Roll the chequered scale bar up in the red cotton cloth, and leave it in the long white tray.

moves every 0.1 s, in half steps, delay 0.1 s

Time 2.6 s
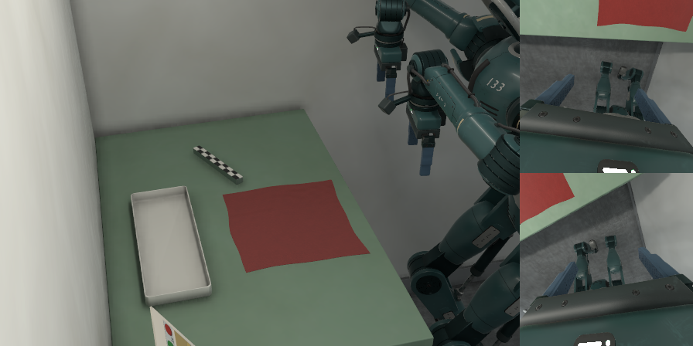C534 R572722658500600499496501600110e585680732 L579722580500600500495500600110e602679510

hold
R500496500 L500496500
R500482500e500482500 L500482500e500482500
R500466500e500464500 L500466500e500464500
R500454500e500454500 L500454500e500454500
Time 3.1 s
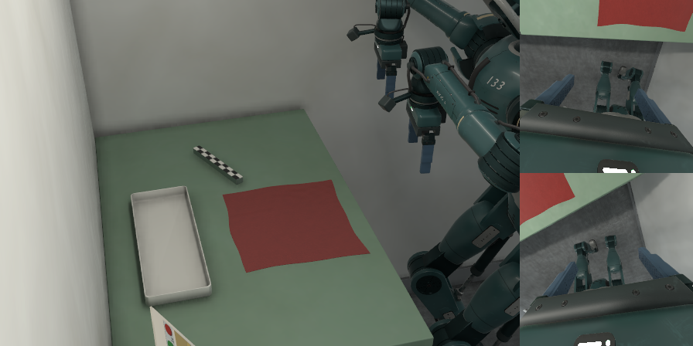C534 R572720658500600499496501600110e585678732 L579719580500600500495500600110e602678510

R500446500e500452498 L500446500e500452502
R500448500e500454498 L500448500e500454502
R500454500e500456500 L500454500e500456500
R500458500e500458500 L500458500e500456500
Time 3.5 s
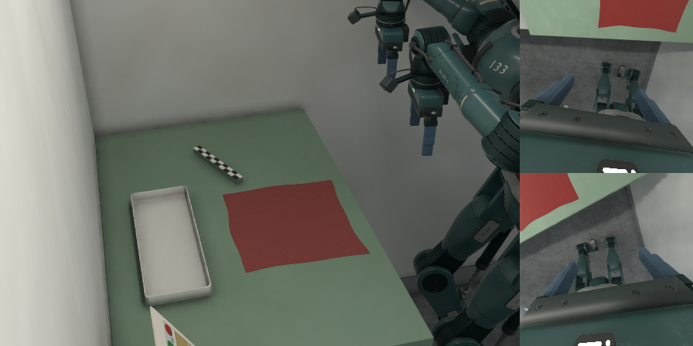C534 R572709658500600499496501600110e585668732 L579709580500600500495500600110e602668510

R500458500e500458500 L500456500e500456500
R500462500e500460500 L500462500e500460500
R500472500e500464502 L500472500e498464498
hold
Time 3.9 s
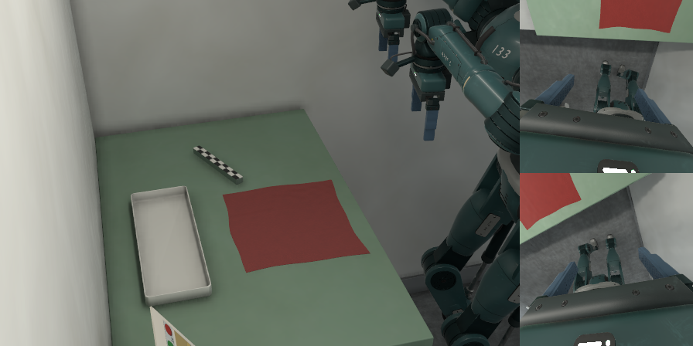C534 R572700658500600499496501600110e585659732 L579700580500600500495500600110e602659510

hold
hold
hold
hold
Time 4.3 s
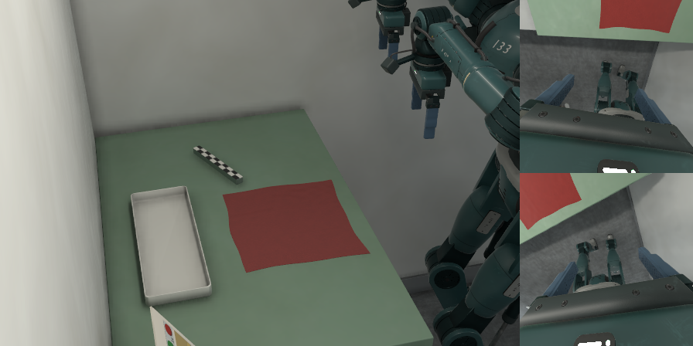C534 R572700658500600499496501600110e585657732 L579700580500600500495500600110e602657510

B501501500
B505504503
B512510508
B521518513
B529525517
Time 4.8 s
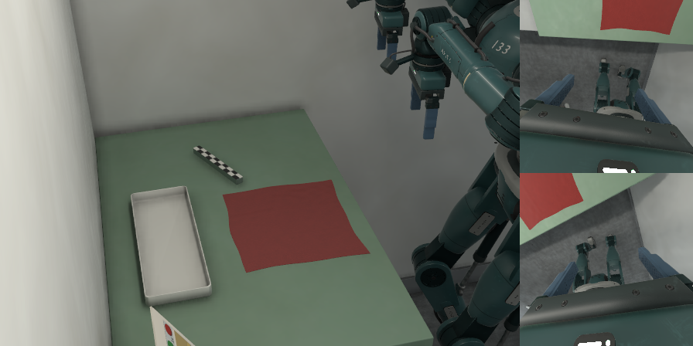C534 R570700656499600499495501600110e582657730 L578699578500600500494500600110e601657507

B535530521
B539533524
B541535525
B541536525
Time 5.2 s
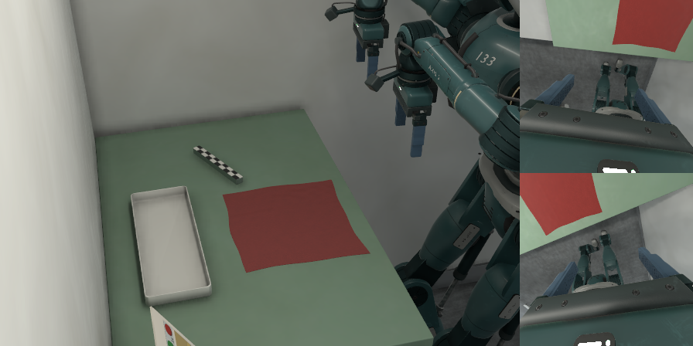C534 R554700638500600499489501599110e562657713 L567699560500600500489500599110e595657492

B539534524
B536531522
B531526519
B524520515
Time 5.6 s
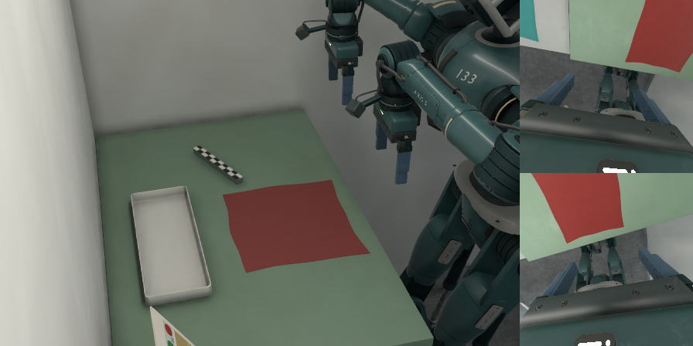C534 R538700615500600499482501598110e541657691 L556700539500600500481500598110e588657473

B515513510
B507507505
hold
hold
